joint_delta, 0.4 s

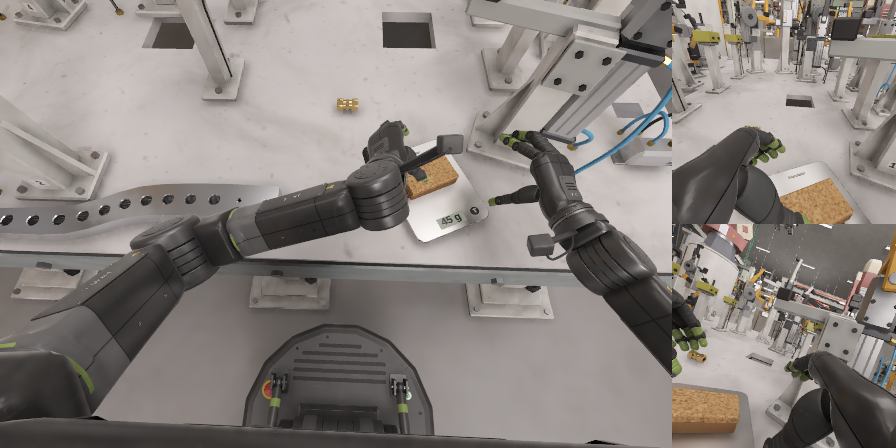R joints -6 55 -5 122 -8 -17 75, 500 -289 111, 59 33 -73, 79 -6 61, 96, tips 15 -12 123, 21 106 124, 4 106 125, -13 107 122, -28 104 102. L joints 56 7 -70 104 -6 -80 110, 527 -125 118, 32 -56 -76, -92 -37 -11, 84, tips 15 3 124, 21 -96 126, 4 -96 125, -13 -97 122, -27 -94 107. Torso joints 138. Camera 179 0 586, 39 3 -92, 4 -100 -1

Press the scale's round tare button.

R526443460457466521476500 L491611515584540521476506t500503500i500497500m500497500r500497500l499494497
